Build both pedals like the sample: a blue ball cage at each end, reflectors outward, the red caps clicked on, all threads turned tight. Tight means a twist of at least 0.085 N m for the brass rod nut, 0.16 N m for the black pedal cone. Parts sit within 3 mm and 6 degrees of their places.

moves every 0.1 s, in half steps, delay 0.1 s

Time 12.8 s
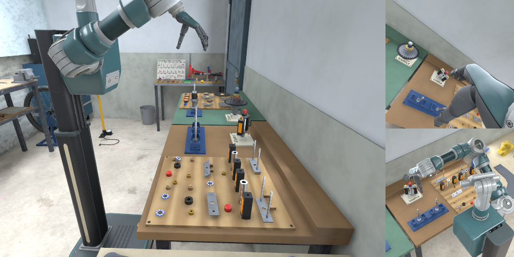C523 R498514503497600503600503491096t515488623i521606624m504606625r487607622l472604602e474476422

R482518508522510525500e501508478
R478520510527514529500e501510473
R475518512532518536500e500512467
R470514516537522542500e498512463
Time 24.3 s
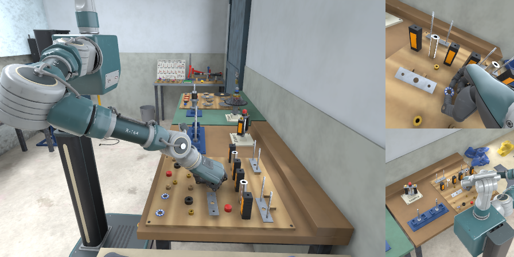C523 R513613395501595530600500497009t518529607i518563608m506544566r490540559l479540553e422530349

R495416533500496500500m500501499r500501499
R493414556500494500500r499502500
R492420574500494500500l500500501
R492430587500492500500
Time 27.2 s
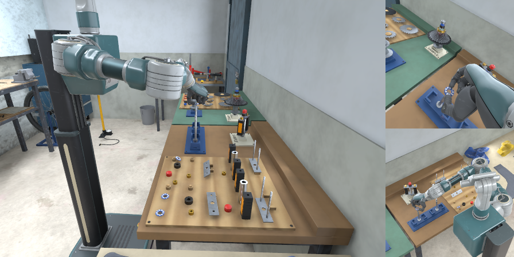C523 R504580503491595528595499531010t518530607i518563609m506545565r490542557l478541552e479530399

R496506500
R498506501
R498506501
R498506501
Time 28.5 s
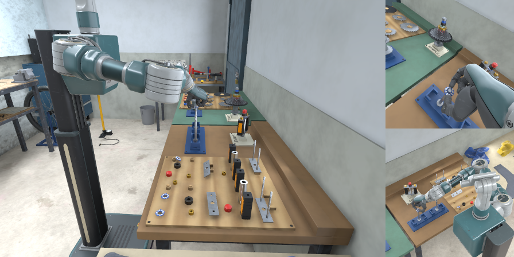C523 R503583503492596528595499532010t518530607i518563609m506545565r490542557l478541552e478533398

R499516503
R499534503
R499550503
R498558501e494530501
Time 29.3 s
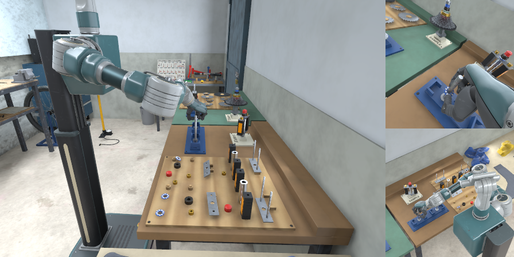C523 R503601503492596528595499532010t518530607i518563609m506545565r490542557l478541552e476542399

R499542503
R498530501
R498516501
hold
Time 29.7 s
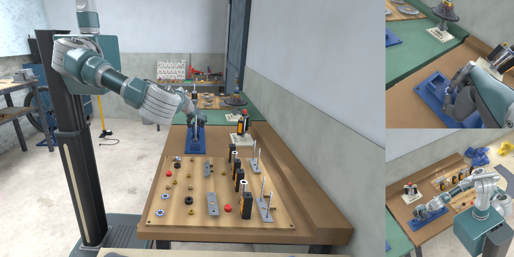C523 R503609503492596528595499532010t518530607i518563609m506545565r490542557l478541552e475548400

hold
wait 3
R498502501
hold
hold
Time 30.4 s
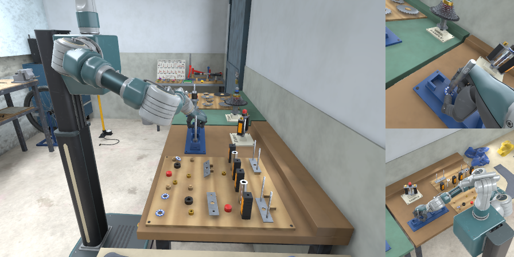C523 R503609503492596528595499532010t518529607i518563609m506545565r490542557l478541552e474549400

hold
R499502503500498500500t500502499i500497499e503492501
Rt499500500i500499500
Rt500499500i500501500
Rt500498500i500502500
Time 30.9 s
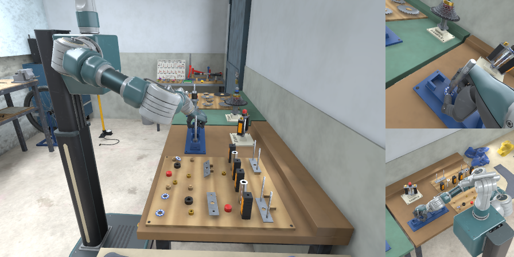C523 R504609503492596528595499533010t518529607i518563609m506545565r490542557l478541552e475548400

Rt500497501i500503500
Rt500496500i500503500
Rt499494500i499506499m500499504r500499502l500499502
Rt499497499m500499506r500497503l500499504
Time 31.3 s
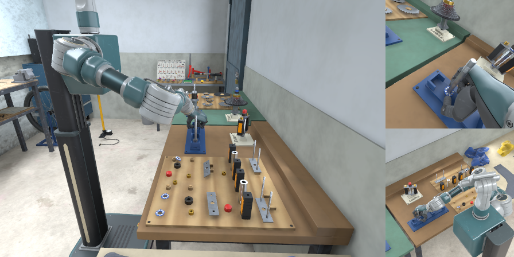C523 R504610503491596528595499533015t518526607i518566609m506545565r490542557l478541552e475548400

Ri499503499m500500506r500499506l500499503
R496494502t500499500i500502500m500500505
R496478502t500499500i500501500l501500502
R499456503m500500502r500500502
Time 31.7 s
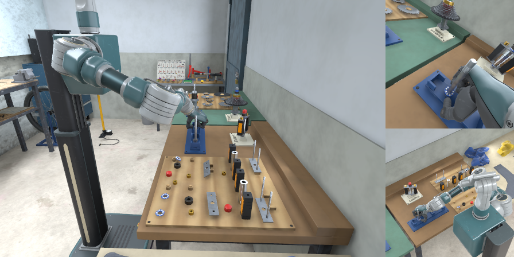C523 R503609503491596528594499533020t517523607i517571608m506544572r490540563l478540556e475548400

R499428503r500500502
R498408501m500500501l500500502e515442493
R498398501r500500501e515434495
R497402499e511436490
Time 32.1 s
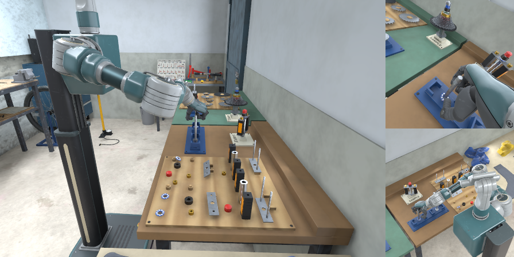C523 R503596503492596528595499533021t517522607i517571608m506544574r490541565l479540558e477540399

R495418494l500499501e504448485
R493436481
R488456455
R483468431
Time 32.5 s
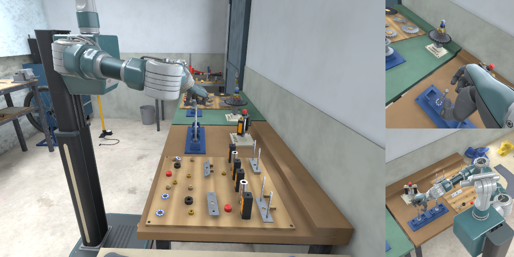C523 R503579501492596528595499532021t517522607i517571608m506544574r490540566l478539559e478529396

R480482408l501500500e447482410
R476490396e432482399
R476500392e420490403
R477504394e410492405
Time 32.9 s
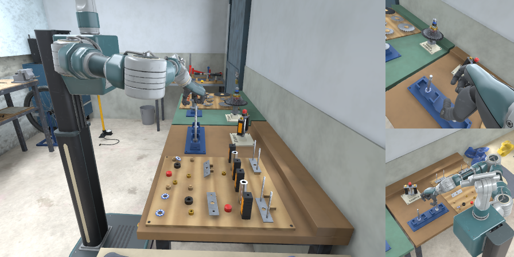C523 R499574483492595529595499532021t517522607i517572608m506544574r490540566l479539560e468525378

R477510394e400496412
R477510394e392492418
R476514395
R476516395
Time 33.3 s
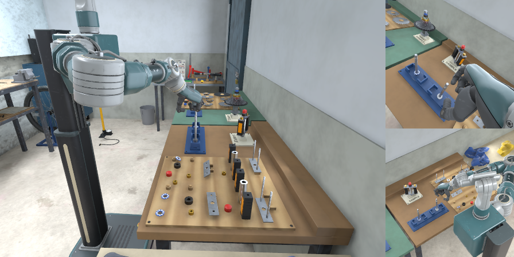C523 R495575460492595529595499532021t517522607i517572608m506544574r490540566l479539560e447524360

R478518396
R478520396
R478524396
R478524396
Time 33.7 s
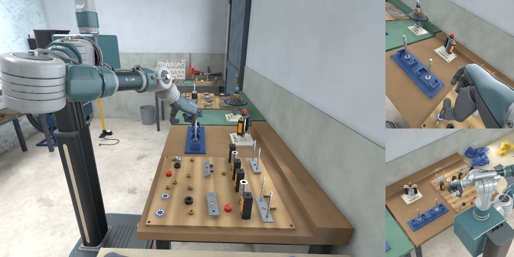C523 R490579437491595529595499532021t517522607i517572608m506544574r490540566l479539560e423523349

R476526396
R476528396
R479532397
R479534397
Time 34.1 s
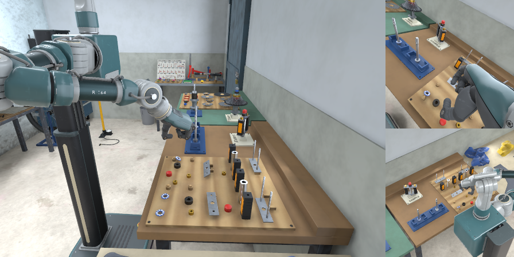C523 R485585415491595529595499532021t517522607i517572608m506544574r490540566l479539560e402521346

R478540400
R480544404
R480554410
R483558420
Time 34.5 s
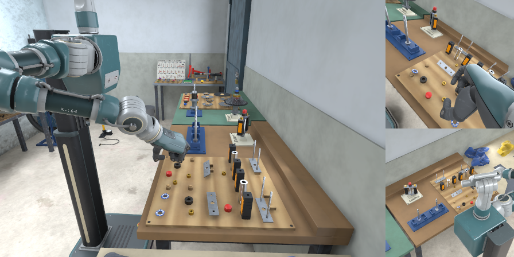C523 R481593394491595529595499532021t517522607i517572608m506544574r490540566l479539560e391519347

R487562442
R492560464
R495550485
R496534495
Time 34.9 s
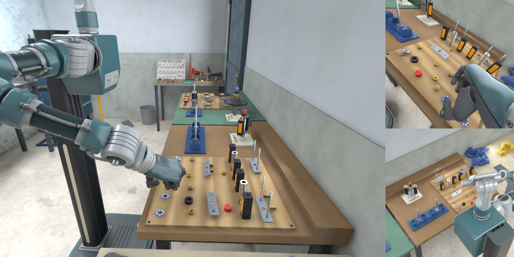C523 R478606381491595529595499533021t517522607i517572608m506544574r490540566l479539560e391520347

R499516503
R499504503500502500500
hold
hold
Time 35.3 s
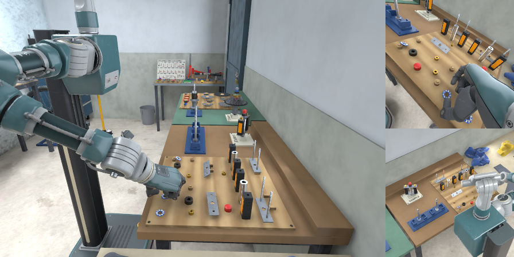C523 R478611380491595529595499532021t517522607i517572608m506544574r490540566l479539560e393520346

hold
hold
R497496503
R498496505
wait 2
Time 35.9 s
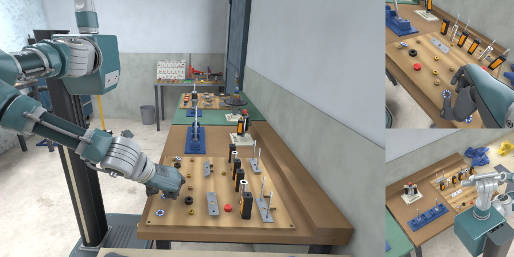C523 R478610380491595529595499532021t517522607i517572608m506544574r490540566l479539560e393520346

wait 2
R499504503
R499508503
R498510501498500501500
R499510503
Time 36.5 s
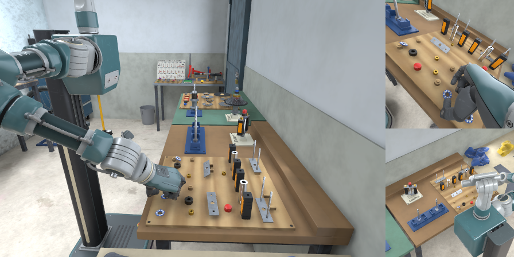C523 R478611380491595529595499532021t517522607i517572608m506544574r490540566l479539560e394520346

R499510503
R499510503
R499510503
R499510503
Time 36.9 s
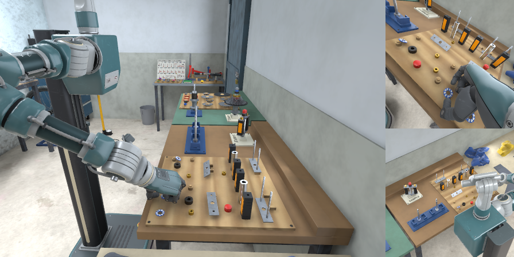C523 R478614380490595528595500532021t517522607i517572608m506544574r490540566l479539560e395521346

hold
R497502503
hold
hold
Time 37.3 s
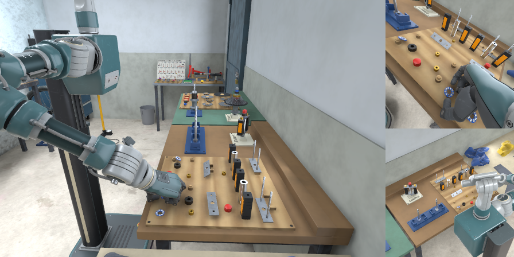C523 R478615380490595528595500532021t517522606i517572608m506544574r490540566l479539560e396521346

R499498503t500501500
Rt500505500i500495500
hold
Ri500495500
Ri501495500
Rt501502500i501495500
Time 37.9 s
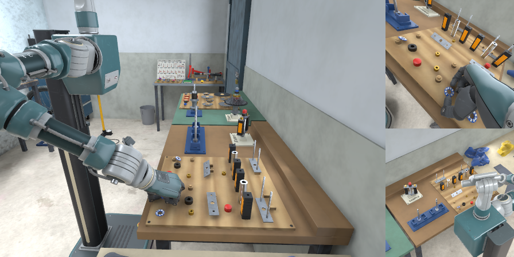C523 R478615380490595528595500532014t517526606i517567608m506544574r490540566l479539560e396521346

Rt501502500i501495500
Rt500503500i500495500
Rt500501499i500499499
Rt500504498i501496498m500500498r500500498l500501498
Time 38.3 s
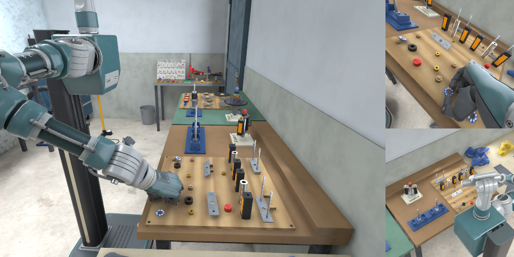C523 R478615380490595528595500532010t518528607i518562608m506544574r490540566l479539560e396521346

Rt500507497i501494496m500500497r500500497l500500497
Ri501493496m500500497r500500497l501500497
Rt500505498i501494497m500500497r500500497l501500498
Rt499502498i501496498m500500497r500500497l501501498
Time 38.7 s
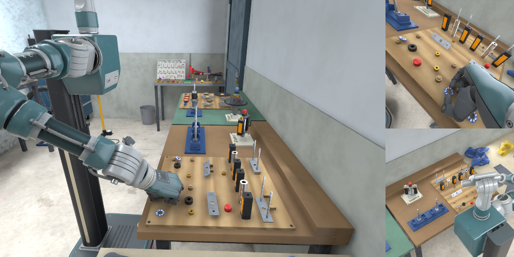C523 R478615380490595528595500532010t518529607i518563608m506544571r490540563l479539557e396521346

Rt499501498m500500497r500500497l500500498
Rm500500497r500500497l500500498
R499486503t499501499m500500497r500501498l500501498
R497466503
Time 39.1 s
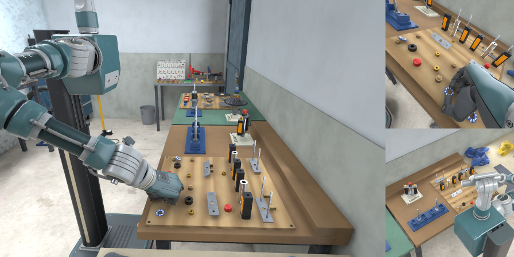C523 R478615380490595528595500532010t518529606i518563608m506544568r490540560l479540554e396521346

R500442513
R505422531
R513416551
R517420571
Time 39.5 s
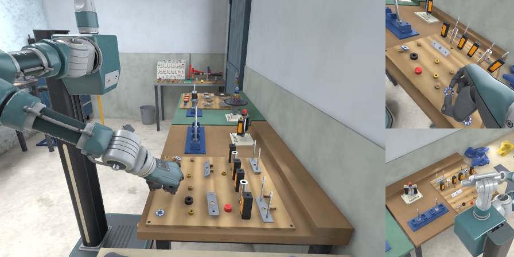C523 R479605382491595528595500532010t517529607i518563608m506544566r490541559l479541553e391519347

R521430587r500501499
R523440597t500503498m500501499l500501499
R525452603t500502498m500501498r500501498
R527458606i501495498
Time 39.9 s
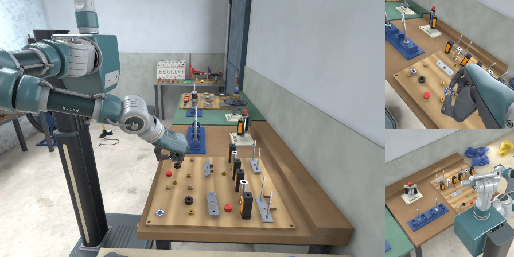C523 R483590398491596528595500532010t517529607i518563608m506544565r490542558l479541553e393519346

R528462608t499501499i500496498l500500499
R526466609
R526470609m500500501r499500500l500500501e593514510
R527474611r499500501e603510518
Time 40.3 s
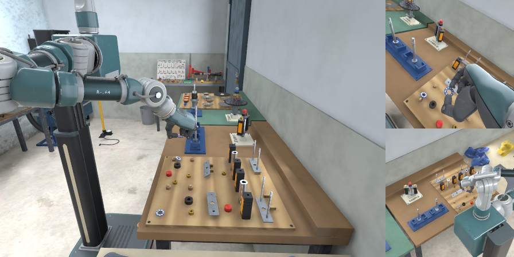C523 R489583420491596528595500532010t517529606i518563608m506545564r490542557l478542551e409523346

R527476611
R525480612
R524484610
R526488609
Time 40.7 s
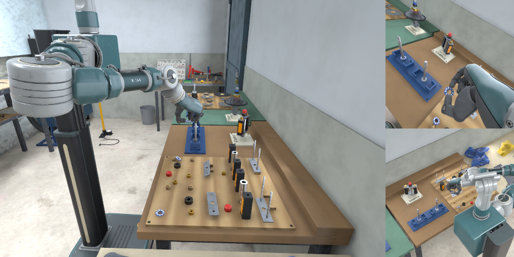C523 R495578442491596528595500532010t517529606i518563608m506545565r490542558l478542553e431526352

R524496599e598508558
R520502586e577510552
R512508560e552510540
R505516535e526514523
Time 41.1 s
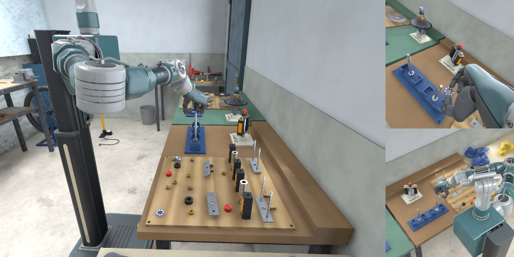C523 R501577463491596528595500532010t517529606i518563608m506545565r490542558l478542553e452528364

R502516514e509512509
R500508504
R497502503
R497500503
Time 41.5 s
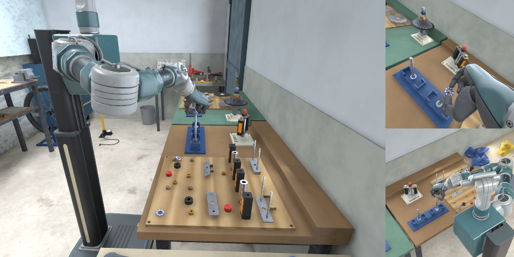C523 R502579467491596528595500532010t517529606i518563608m506545565r490542558l478542553e456530367

hold
R499500503
R498504501
R498506501
R498506501
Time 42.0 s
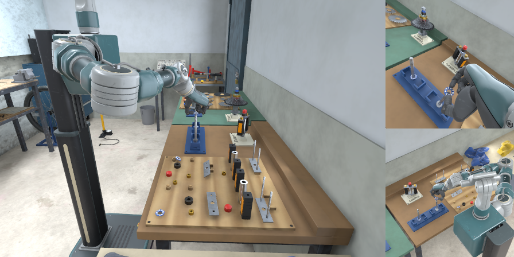C523 R502580467491596528595500532010t517529606i518563608m506545565r490542558l478542553e456531367

R499504503
R499504503
R498506501
R496506502
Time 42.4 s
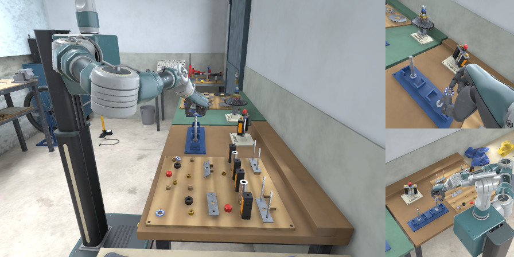C523 R502581467491596528595500532010t517529606i518563608m506545565r490542558l478542553e456531367

R496506502
R497508503
hold
hold
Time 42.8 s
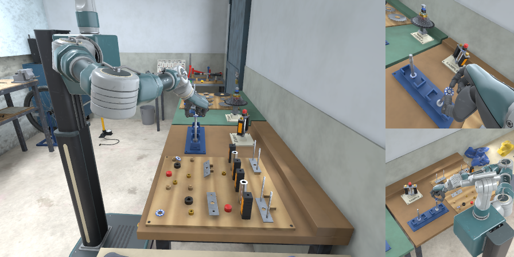C523 R502582467491596528595500532010t517529606i518563608m506545565r490542558l478542553e456532367

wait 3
R498500501
R498502501
hold
hold
R498502501
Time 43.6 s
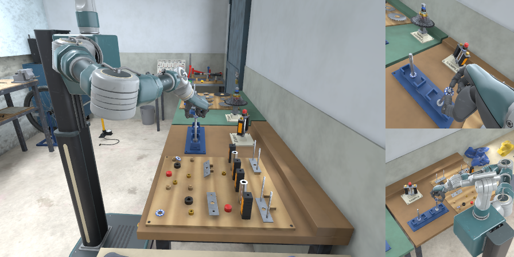C523 R502583467491596528595500532010t517529606i518563608m506545565r490542558l478542553e455533367

R498516501
R499532503
R497548503
R497558503
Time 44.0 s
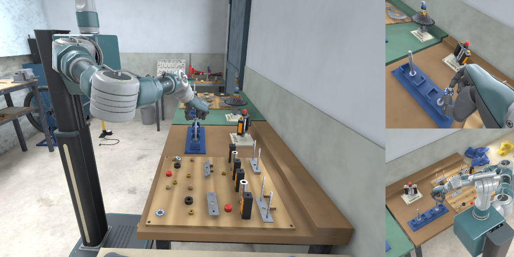C523 R502586467491596528595500532010t517529606i518563608m506545565r490542558l478542553e455534367

R496564502
R498562501e495526504
R498560501
R499556503l501499500
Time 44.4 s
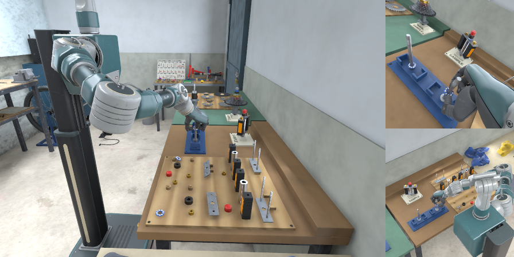C523 R502599467491596528595500532010t517529606i518563608m506545565r490542558l478542553e454541368

R497544503
R498530501
R498514501
hold
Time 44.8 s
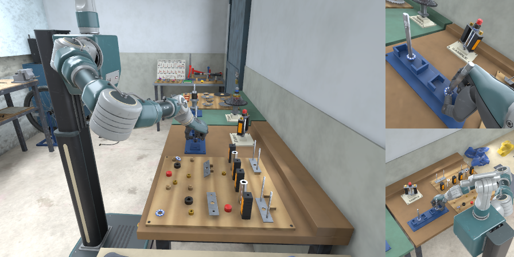C523 R502609467491596528595500532010t517529606i518563608m506545565r490542558l478541553e453546370

hold
Rt500500499i501498499
R499502503500502500500t499500500i500499500
Rt500499500i500501500
